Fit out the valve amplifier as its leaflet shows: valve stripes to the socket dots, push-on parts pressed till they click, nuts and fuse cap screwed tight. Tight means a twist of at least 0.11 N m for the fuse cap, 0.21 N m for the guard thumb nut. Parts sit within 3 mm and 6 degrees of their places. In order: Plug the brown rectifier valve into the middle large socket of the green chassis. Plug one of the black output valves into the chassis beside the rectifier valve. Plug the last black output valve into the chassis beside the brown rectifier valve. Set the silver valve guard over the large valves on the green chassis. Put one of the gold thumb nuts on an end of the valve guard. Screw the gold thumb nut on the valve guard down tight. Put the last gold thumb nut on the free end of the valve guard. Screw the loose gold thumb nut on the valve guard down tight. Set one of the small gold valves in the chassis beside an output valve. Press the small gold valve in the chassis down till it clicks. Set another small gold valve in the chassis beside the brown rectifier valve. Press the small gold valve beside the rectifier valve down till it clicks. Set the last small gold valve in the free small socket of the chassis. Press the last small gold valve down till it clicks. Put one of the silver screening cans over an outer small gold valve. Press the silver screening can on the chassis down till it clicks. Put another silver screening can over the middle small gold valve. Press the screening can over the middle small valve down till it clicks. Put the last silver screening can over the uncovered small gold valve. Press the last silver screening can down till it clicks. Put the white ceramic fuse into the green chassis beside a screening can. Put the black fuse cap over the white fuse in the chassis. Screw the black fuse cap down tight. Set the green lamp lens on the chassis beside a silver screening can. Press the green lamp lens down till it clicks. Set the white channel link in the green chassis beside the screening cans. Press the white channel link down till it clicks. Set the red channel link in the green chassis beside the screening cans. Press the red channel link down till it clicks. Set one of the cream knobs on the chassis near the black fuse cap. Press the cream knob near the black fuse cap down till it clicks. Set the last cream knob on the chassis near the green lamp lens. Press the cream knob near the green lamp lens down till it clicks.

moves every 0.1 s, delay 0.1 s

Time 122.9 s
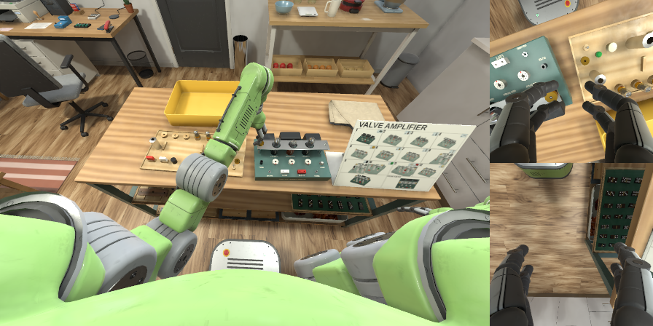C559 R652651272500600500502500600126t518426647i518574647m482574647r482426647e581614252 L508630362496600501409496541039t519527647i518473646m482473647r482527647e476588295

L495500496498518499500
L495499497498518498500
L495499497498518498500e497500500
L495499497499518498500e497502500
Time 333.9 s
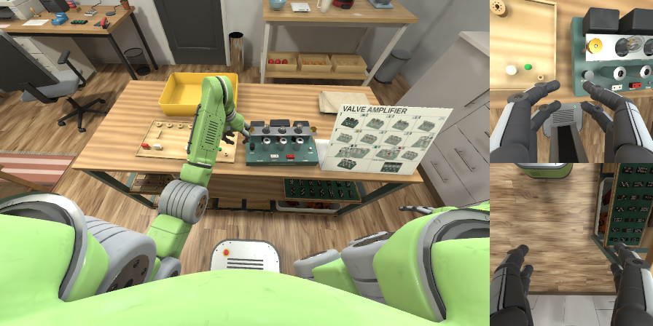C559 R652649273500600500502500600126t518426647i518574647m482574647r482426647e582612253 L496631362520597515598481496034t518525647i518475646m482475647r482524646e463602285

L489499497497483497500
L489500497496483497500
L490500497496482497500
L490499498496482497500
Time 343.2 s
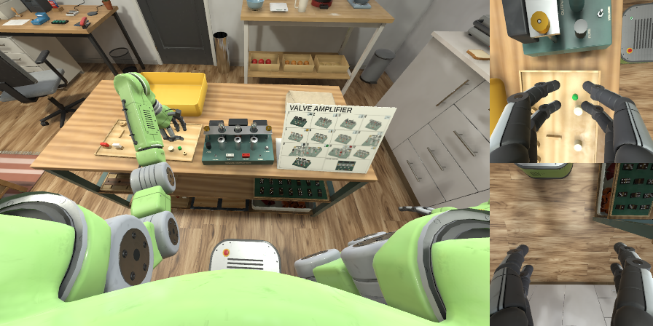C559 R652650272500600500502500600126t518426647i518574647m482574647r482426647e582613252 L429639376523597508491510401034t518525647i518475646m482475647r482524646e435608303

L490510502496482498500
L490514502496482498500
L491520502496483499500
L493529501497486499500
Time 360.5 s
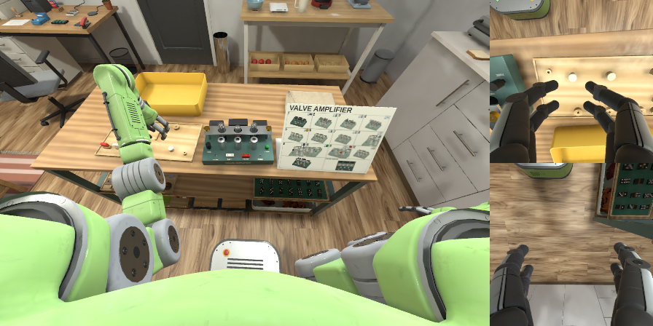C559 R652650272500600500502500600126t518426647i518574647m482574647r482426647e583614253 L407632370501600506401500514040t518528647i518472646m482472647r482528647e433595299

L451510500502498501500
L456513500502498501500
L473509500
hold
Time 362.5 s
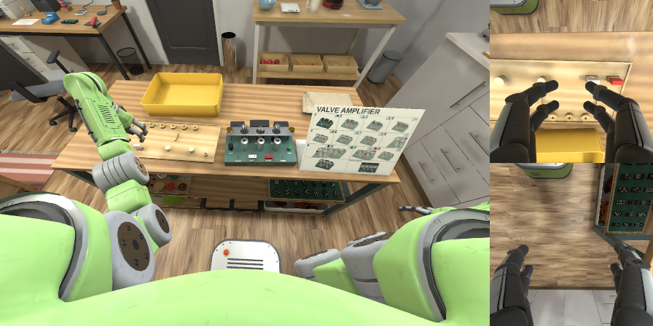C559 R652649273501600500502500600126t518426647i518574647m482574647r482426647e587614252 L384638371500600508400500510040t518528647i518472646m482472647r482528647e425595302

B501537500
B500523501
hold
hold
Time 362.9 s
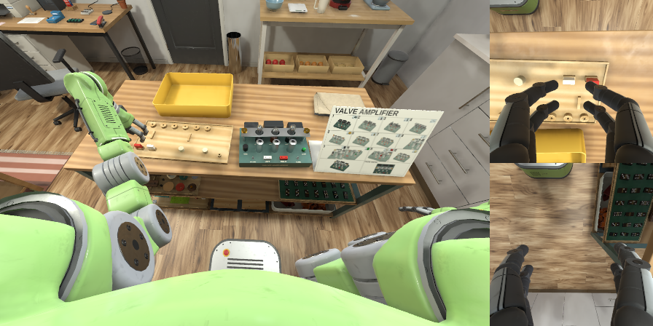C559 R653649272501600500502500600126t518426647i518574647m482574647r482426647e586614252 L385638371501600508400500510040t518528647i518472646m482472647r482528647e424595302

hold
hold
hold
hold
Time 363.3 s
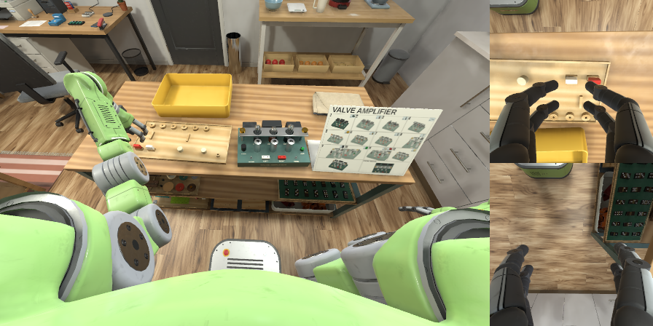C559 R652650273500600500502500600126t518426647i518574647m482574647r482426647e582614253 L383637371500600508400499510040t518528647i518472646m482472647r482528647e420595302

hold
hold
L502498499
hold
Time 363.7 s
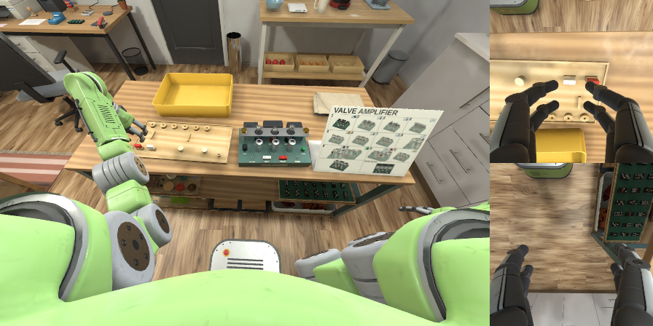C559 R652649272500600500502500600126t518426647i518574647m482574647r482426647e583614253 L384637371500600508400500510040t518528647i518472646m482472647r482528647e421595302

L500503499
L501519499
L502532499
L502534499
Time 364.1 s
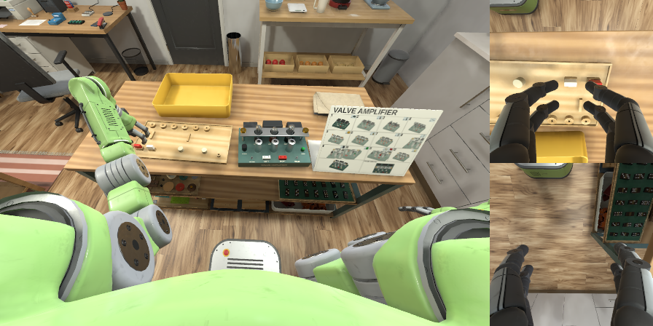C559 R652650272500600500502500600126t518426647i518574647m482574647r482426647e583614253 L384643371500600508400500510040t518528647i518472646m482472647r482528647e421597302

L502528499501500500500
L502516499
hold
hold
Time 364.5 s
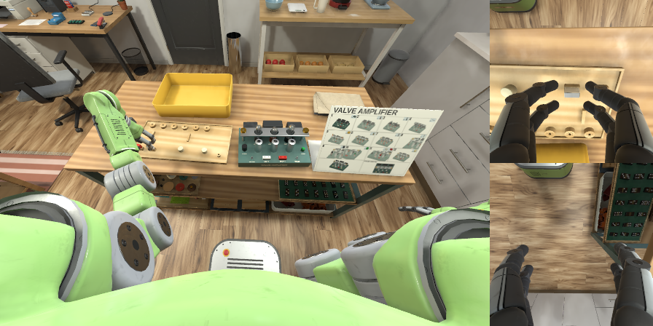C559 R652650272500600500502500600126t518426647i518574647m482574647r482426647e583614252 L385653371501600508400500510040t518528647i518472646m482472647r482528647e423604301

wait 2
L499499499
hold
L499499498
hold
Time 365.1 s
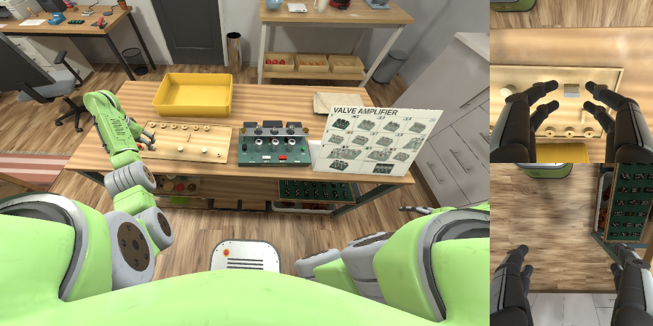C559 R652650272500600500502500600126t518426647i518574647m482574647r482426647e583614253 L385652371501600509400500510040t518528647i518472646m482472647r482528647e423604300

hold
L500501500
L500508500
L499515500
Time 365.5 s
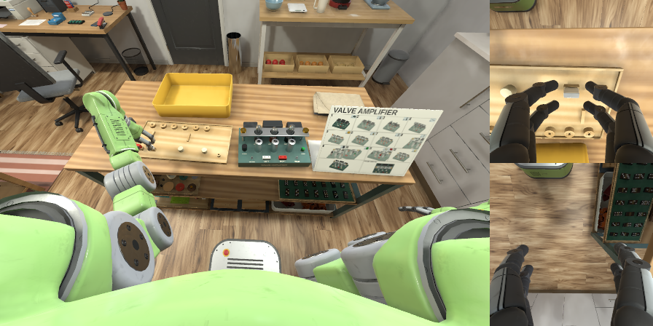C559 R652650272500600500502500600126t518426647i518574647m482574647r482426647e583614253 L385653371501600509400500510040t518528647i518472646m482472647r482528647e422604301

L499516500
L500513500
L500509499
L500506499
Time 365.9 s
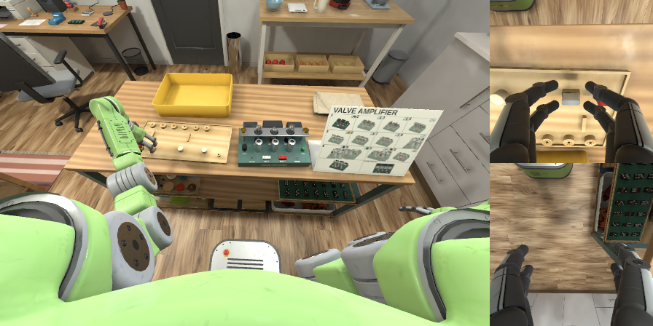C559 R652650272500600500502500600126t518426647i518574647m482574647r482426647e583614252 L384659372501600508400500510040t518528647i518472646m482472647r482528647e423607300

L500503499
hold
hold
Lt500495500i500505500m500505500r500494500
hold
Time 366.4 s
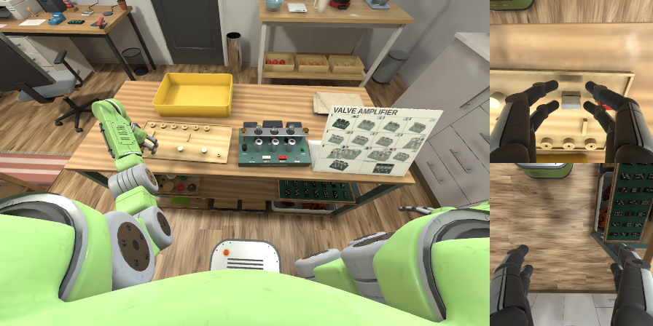C559 R652650272500600500502500600126t518426647i518574647m482574647r482426647e583614253 L384661372501600509400500510040t518528647i518472646m482472647r482528647e423608300

Lt500495500m500505500
Lt500497499i500504499m500505499r500496499
Lt500491497i500513496m500514495r500487495
Lt500486495i500520493m500521492r500479492
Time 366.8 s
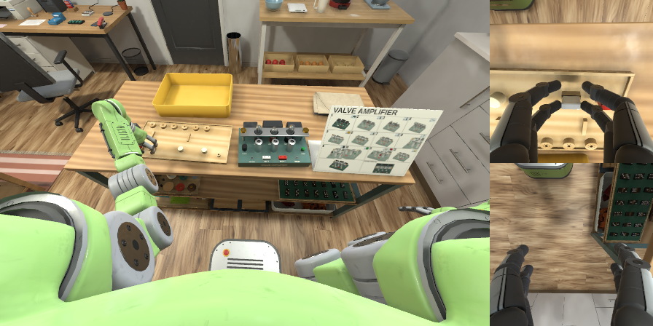C559 R652650272500600500502500600126t518426647i518574647m482574647r482426647e583614253 L384661372501600509400500510030t518523646i518477646m482477647r482523647e423608300

hold
Lt500506503i500492503m500500501r500500501
L500498499
L500496499m500500501
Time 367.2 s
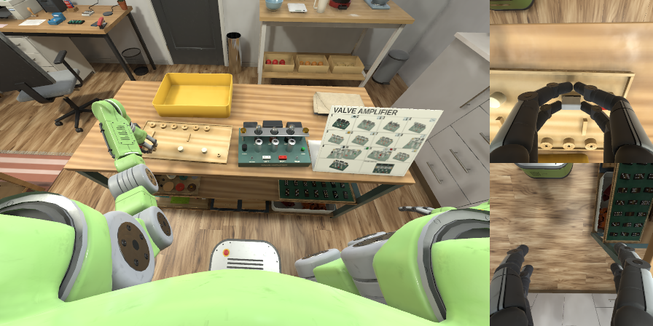C559 R652650272500600500502500600126t518426647i518574647m482574647r482426647e583614253 L384661372501600509400500510003t518512643i518493641m482478646r482522646e423608300

L500491499m500501500
L500486499
L500481499r500498500
L500477499m500502500
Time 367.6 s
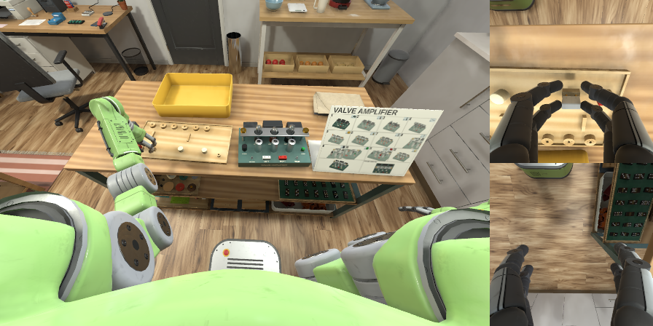C559 R652650272500600500502500600126t518426647i518574647m482574647r482426647e583614253 L384657372501600509400500510027t518522647i518479646m482477647r482523647e423606300

L500481499
L500490499m500503499r500497499
hold
hold
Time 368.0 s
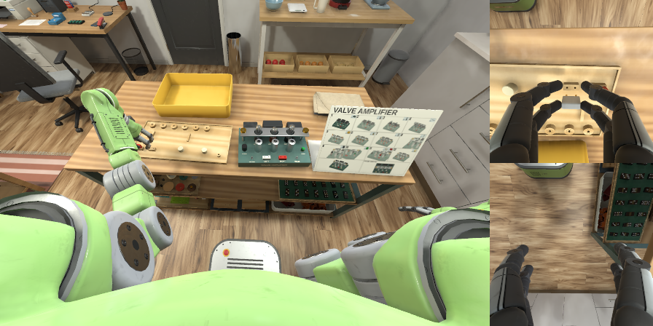C559 R652650272500600500502500600126t518426647i518574647m482574647r482426647e583614253 L384650372500600509400500510027t518522647i518479646m482477647r482523647e422603301

Lr500497499
L506492499m500503499
L516478498
L529471498r500497499
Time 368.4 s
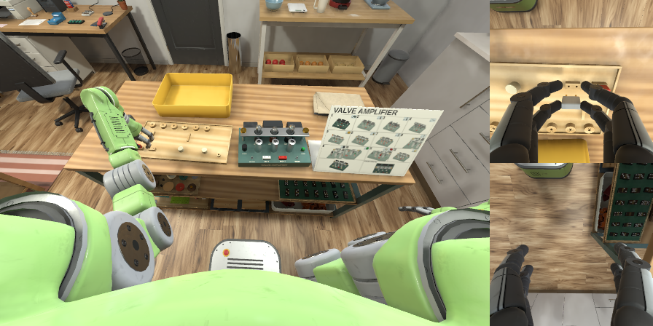C559 R652650272500600500502500600126t518426647i518574647m482574647r482426647e583614252 L386648371500600509400500510027t518522647i518479646m482477647r482523647e423603301

L542473498m500504499
L550480498r500496499
L553485497499499499500
L554488497
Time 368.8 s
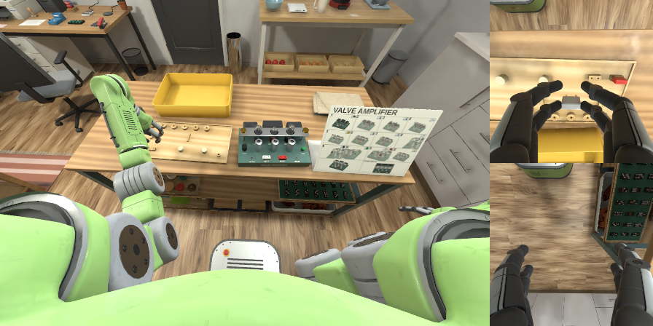C559 R652650272500600500502500600126t518426647i518574647m482574647r482426647e583614253 L404638371500600509400499510027t518522647i518479646m482477647r482523647e431602298

Re500501500 L554490498499499499500e525494492
L554492497
L554493497499499499500m500505499
L554495496r500495499
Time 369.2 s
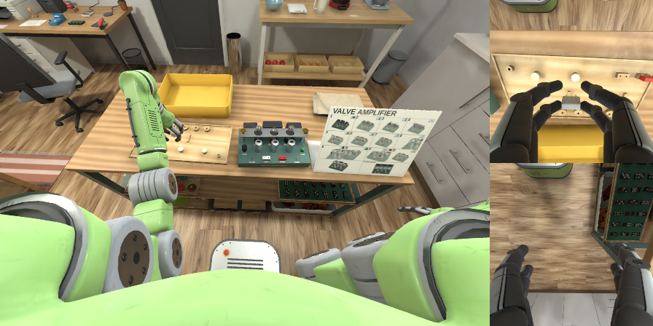C559 R652651272500600500502500600126t518426647i518574647m482574647r482426647e583615253 L428635369500600509400499508027t518522647i518479646m482477647r482522647e441601295

L554496497500499499500
L554497497r500495498
L553498496500499499500
L553498496m500505498
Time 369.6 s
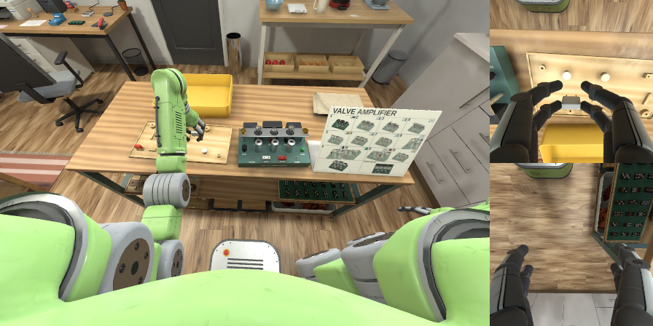C559 R652651273500600500502500600126t518426647i518574647m482574647r482426647e583615253 L451633368500600509400499506027t518522647i518479646m482478647r482522647e451602292

L553499495
L553500495500499500500r500495499
L552500494
L553499492500499499500
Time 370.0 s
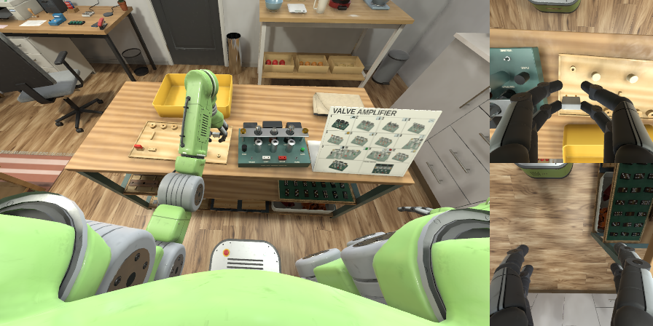C559 R652651273500600500502500600126t518426647i518574647m482574647r482426647e582615253 L475633366499600509400499505027t518522647i518479646m482478646r482522646e460603292

L553499490m500505499
L552500488500499499500
L551499486500499499500r500494499
L550499484500499499500
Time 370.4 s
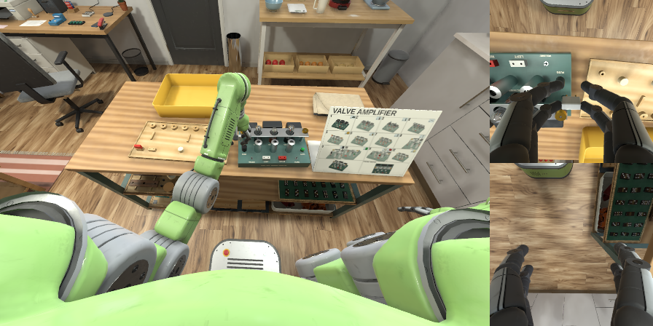C559 R652651273500600500502500600126t518426647i518574647m482574647r482426647e582615253 L498633361499600508400499503027t518522647i518479646m482478646r482522646e469603292

L549500482500499499500m500506499
L547505481500499499500
L544512481
L535521484
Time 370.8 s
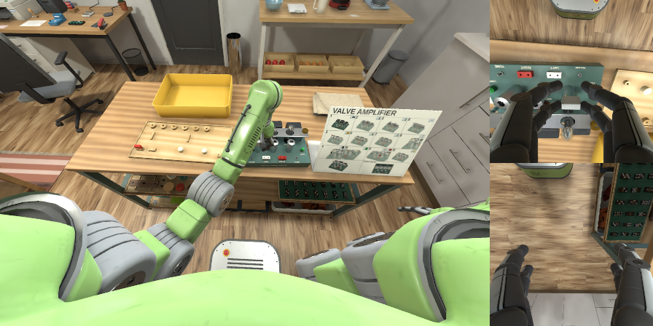C559 R652651273500600500502500600126t518426647i518574647m482574647r482426647e582615253 L519635354499600508400499501027t518522647i518479646m482478647r482522647e479604291

L522529490500500499500
L510526494
L502512497
hold
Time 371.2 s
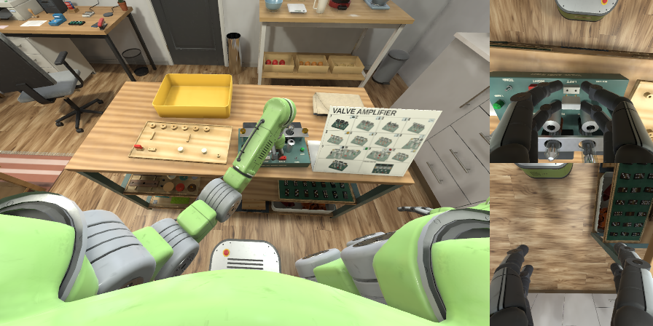C559 R652651273500600500502500600126t518426647i518574647m482574647r482426647e582615253 L528645350499600508400499501027t518522647i518479646m482478647r482522647e484613289

L499499499r500494498
Lm500507498
hold
hold
L498503500
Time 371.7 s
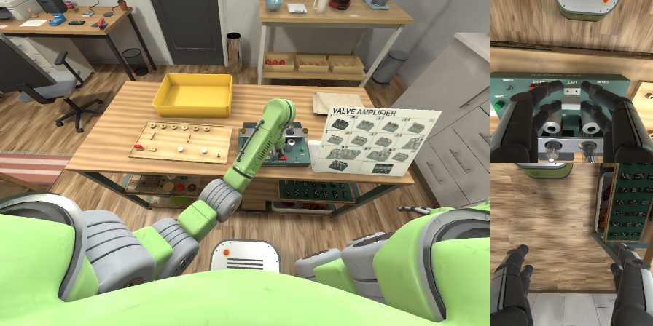C559 R652651273500600500502500600126t518426647i518574647m482574647r482426647e582615253 L528645350500600508400500501027t518522647i518479646m482478647r482522647e484613289

L497507500500499499500
L497508500r500493498
L498507499e499502500
L499506499e500500499
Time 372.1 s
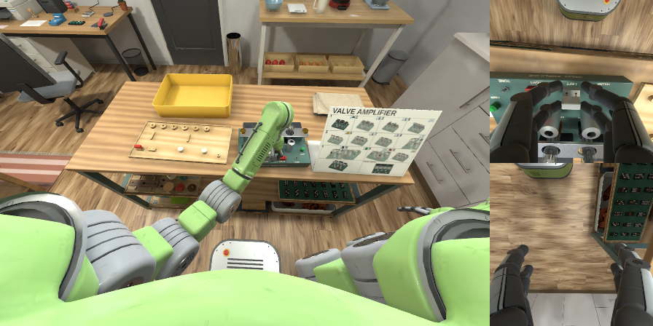C559 R652651273500600500502500600126t518426647i518574647m482574647r482426647e582615253 L528648350501600508400500501027t518522647i518479646m482478647r482522647e483616289

L499505499e500501499
L499504499
L499503499
hold
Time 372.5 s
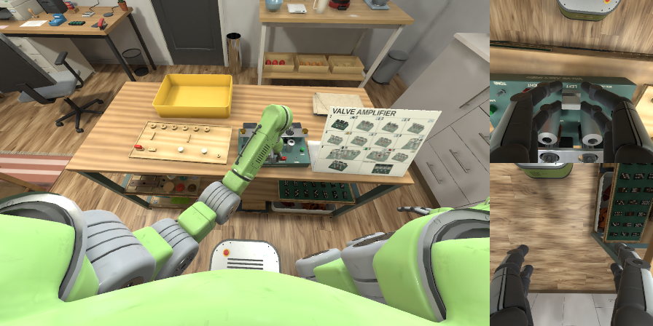C559 R652651273500600500502500600126t518426647i518574647m482574647r482426647e582615253 L528651350500600508400500501027t518522647i518479646m482478647r482522647e483616289

L499500499
hold
hold
Lt500501500i500499501r500494499
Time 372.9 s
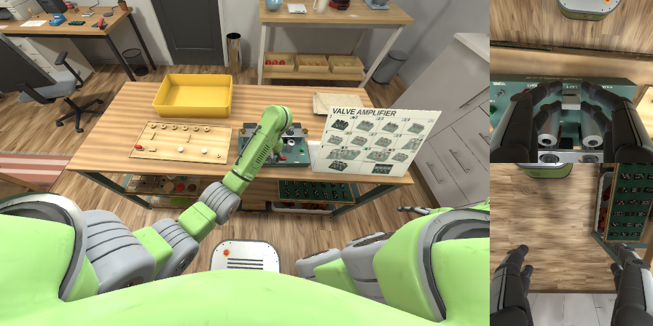C559 R652651273500600500502500600126t518426647i518574647m482574647r482426647e582615253 L528651350501600508400501501027t518522647i518479646m482478647r482522647e483617289

Lt500505500i500494500m500501498r500499499
Lr500500499
Lm500499499r500501499
Li500498500r500501499
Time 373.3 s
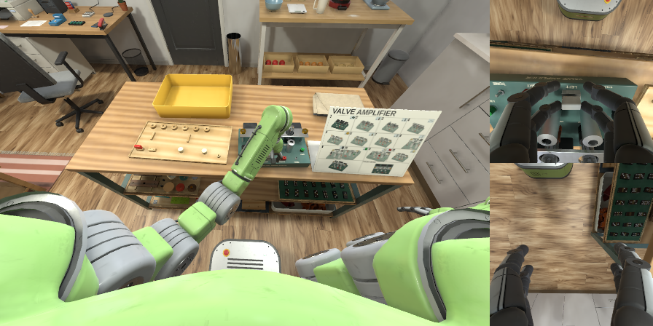C559 R652651273500600500502500600126t518426647i518574647m482574647r482426647e582615253 L528651350501600508400501501036t518526647i518474646m482477645r482523646e483617289

Lm500498500r500501500
Lm500498500r500502500
L499497499m500497501r500503501
L499495499m500497501
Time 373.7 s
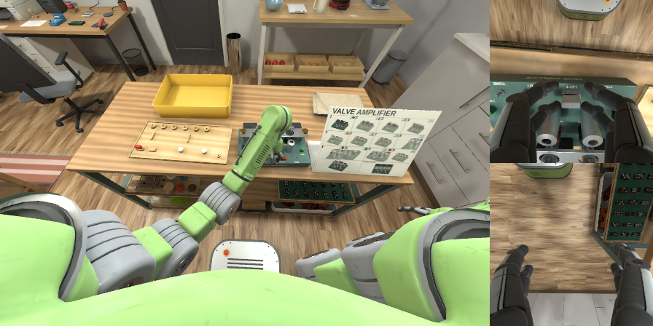C559 R652651273500600500502500600126t518426647i518574647m482574647r482426647e582615253 L528651350501600508400501501038t518527647i518473646m482475646r482525646e483617289

L499492499
L499489499
L499491499501500501500
hold
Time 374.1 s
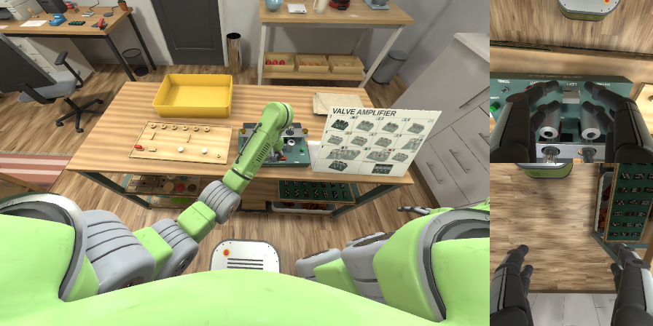C559 R652651273500600500502500600126t518426647i518574647m482574647r482426647e582615253 L528648350501600508400500501038t518527647i518473646m482473646r482527647e483615289

hold
L500500498500501499500t500498500i500501500m500501500r500499500
Lt500492500i500506500m500506500r500493500e500495499
L499502499499501500500t500487500i500512500m500512500r500488500
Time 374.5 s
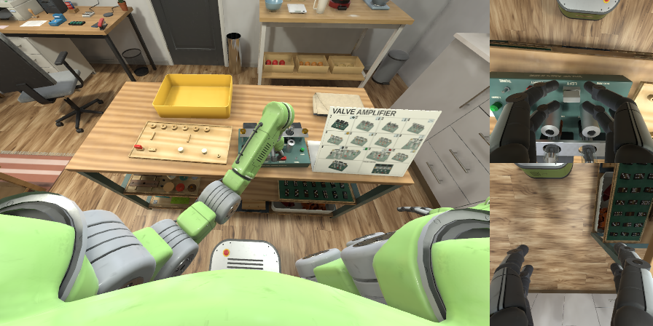C559 R652651273500600500502500600126t518426647i518574647m482574647r482426647e582615253 L528648350501600509400500501036t518526647i518473646m482473646r482526647e483615289

L499504499t500488500i500512500m500512500r500488500
L499507499t500494500i500510500m500510500r500494500
L499509499t500497500i500505500m500505500r500495500
L499514498500500500500t500497499i500502499m500503499r500497499
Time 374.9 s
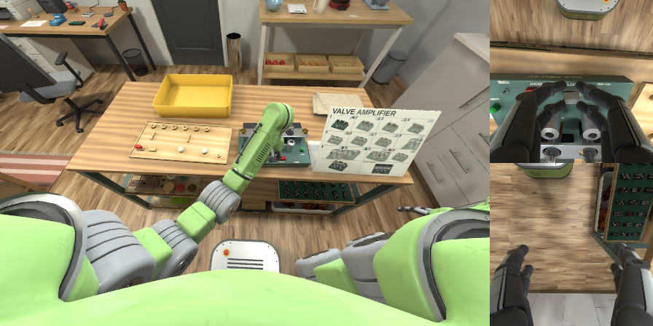C559 R652651273500600500502500600126t518426647i518574647m482574647r482426647e582616253 L528649350500600509400500502012t518513647i518486647m482484647r482516646e483615289

L499518498t500493497i500507497m500509496r500491497
L499518498t500490495i500512494m500515493r500485495
Lt500489495i500515493m500519492r500481494
Lt500490495i500515492m500523490r500478492
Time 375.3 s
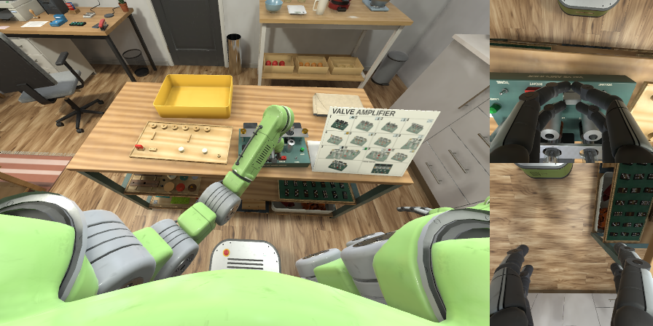C558 R652651273500600500502500600126t518426647i518574647m482574647r482426647e583616254 L529650351501599511400501502000t518506644i518493643m482485645r482511643e483616289

Lt500493497i500510495m500517494r500490497
L493510498t500498499i500505498m500510499r500501501
L493501498t500504500i500498500m500503501r500507503
L493491498t500515502i500486503m500491504r500519506
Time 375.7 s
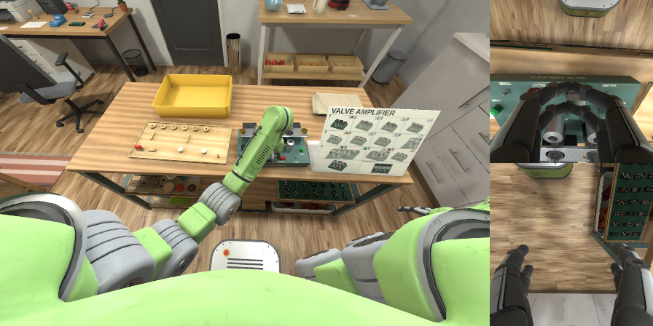C559 R651651273500600500502500600126t518426647i518574647m482574647r482426647e581616253 L528651351501599510400501502000t518506644i518494643m482488643r482502640e482617289

L495484498t500522503i500478504m500485503r500525506
L494479499i500480503m500486501r500521504
L477486501
L457495504m500495500
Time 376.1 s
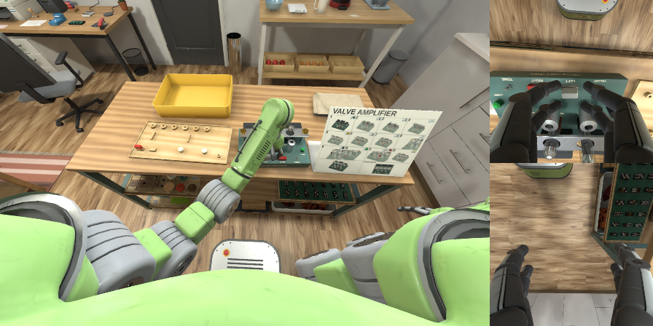C559 R652651272500600500502500600126t518426647i518574647m482574647r482426647e582615252 L526644350501600509400500502036t518527647i518474646m482474647r482525646e483613288

L446499506500501500500i500499500m500499500
L444500507
L444500507
L445500507500501501500
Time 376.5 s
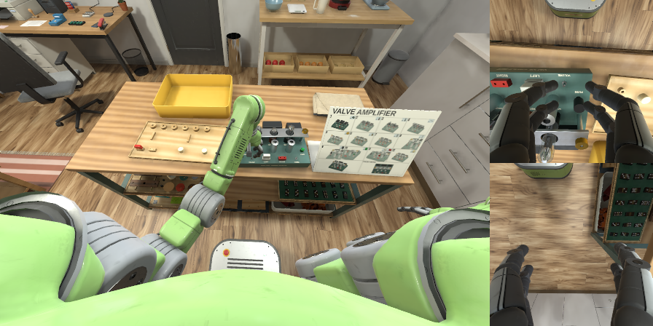C559 R652651273500600500502500600126t518426647i518574647m482574647r482426647e582615253 L504644353501600509400501503041t518529647i518472646m482471647r482528647e472614286

L445500507
L444500507499501501500
L444500507
L444500507500501501500
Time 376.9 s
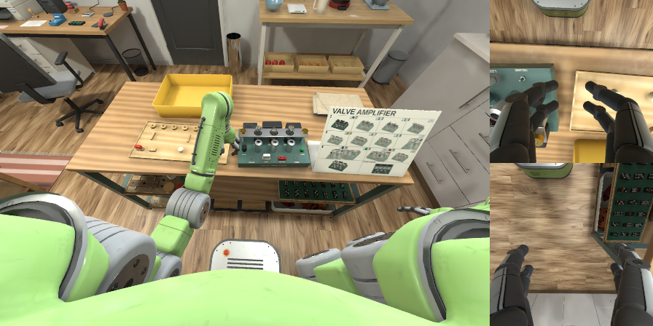C559 R652651273500600500502500600126t518426647i518574647m482574647r482426647e582615253 L480644357501600508400501504041t518529647i518472646m482471647r482528647e462614284

L445500506
L445500506
L445500506500501500500
L445499507
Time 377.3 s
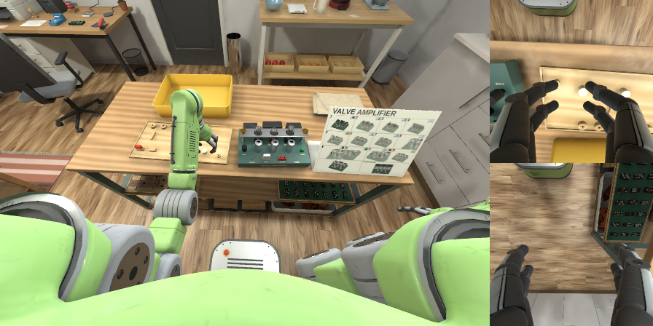C559 R652651273500600500502500600126t518426647i518574647m482574647r482426647e582615253 L457644361501600508400501505041t518529647i518472646m482471647r482528647e454613285

L445500507
L446501506501501501500
L446500506
L445501506
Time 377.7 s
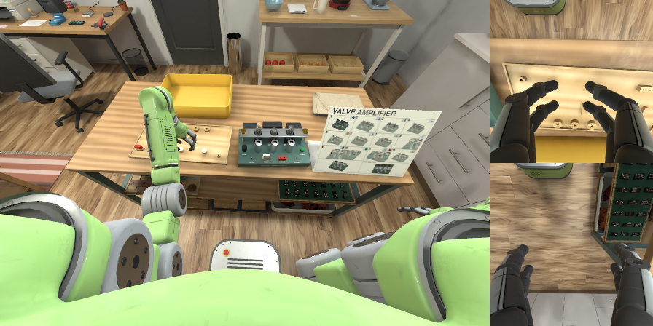C559 R652651273500600500502500600126t518426647i518574647m482574647r482426647e583615253 L433644364502600508400501507041t518529647i518472646m482471647r482528647e446611288

L445501507500500501500
L446502507500501501500
L446503507
L446503506501501501500
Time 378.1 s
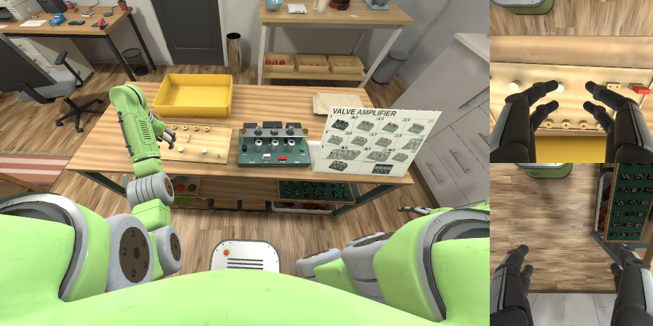C559 R652651273500600500502500600126t518426647i518574647m482574647r482426647e583615253 L410645368502600507400501508041t518529647i518472646m482471647r482528647e436609294

L446504506
L446505506
L446507507501501501500
L448510507
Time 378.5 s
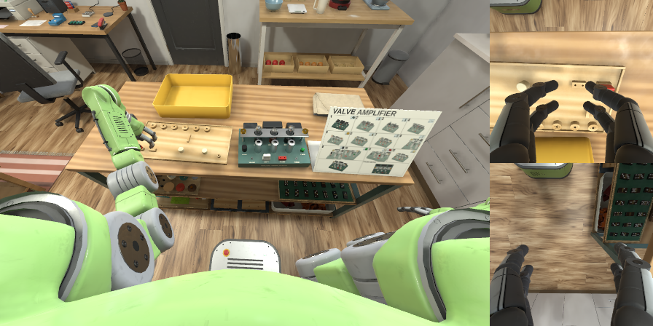C559 R652651272500600500502500600126t518426647i518574647m482574647r482426647e583615253 L386648371502600507400501509041t518529647i518472646m482471647r482528647e424605301

L456514505
L466517504
L481511502
hold
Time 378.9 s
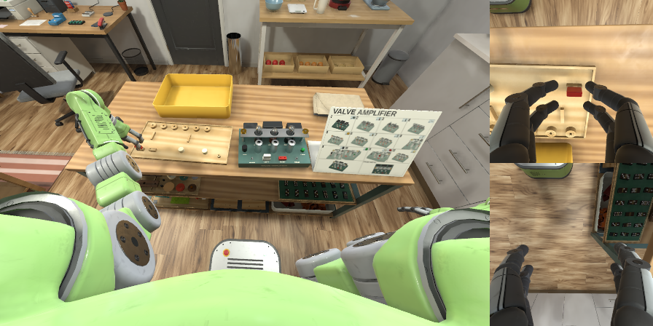C559 R652651272500600500502500600126t518426647i518574647m482574647r482426647e583615252 L369654373502600507401501510041t518529647i518472646m482472647r482528647e413599306

Le501487500
hold
Le500485501
L500500500
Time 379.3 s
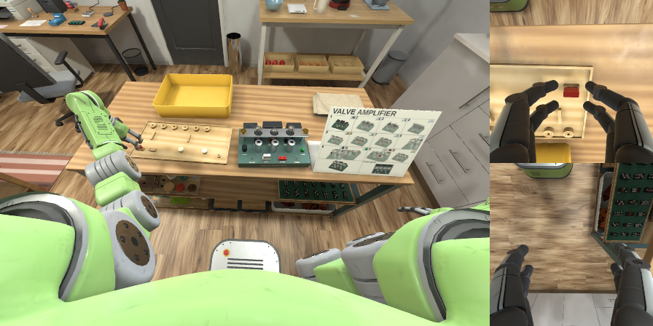C559 R652651272500600500502500600126t518426647i518574647m482574647r482426647e583615253 L368654374501600508401500510041t518529647i518472646m482472646r482528646e412599306

L500504499
L500510498
L500514498
L500514499
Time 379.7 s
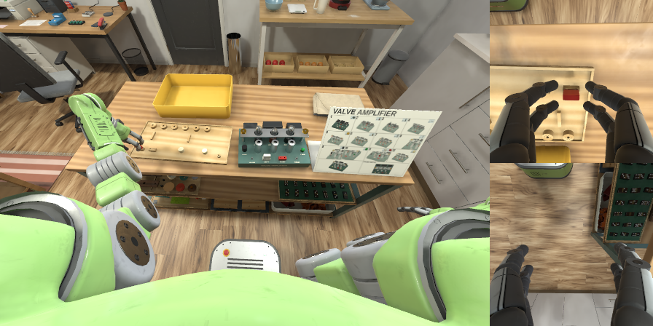C559 R652651272500600500502500600126t518426647i518574647m482574647r482426647e583615253 L368658373501600508401500510041t518529647i518472646m482472646r482528647e412600306

L500511499
L500508499
L500504499
hold
